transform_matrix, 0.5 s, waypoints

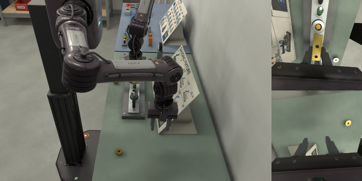R 413 -393 1043, 0 0 -100, -100 0 0, 50. L 304 9 992, 0 0 -100, -100 0 0, 24. Base. Camera 308 -1025 1754, 0 77 -64, 100 2 3
right matrix: 0.000 -1.000 0.002 0.413 -1.000 0.000 0.004 -0.393 -0.004 -0.002 -1.000 1.043; gripper: 0.050
left matrix: -0.001 -1.000 -0.003 0.304 -1.000 0.001 0.000 0.009 0.000 0.003 -1.000 0.992; gripper: 0.024
base: 0.000 0.000 0.000

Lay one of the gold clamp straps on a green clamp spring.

left matrix: -0.001 -1.000 -0.003 0.304 -1.000 0.001 -0.001 0.009 0.001 0.003 -1.000 0.980; gripper: 0.000
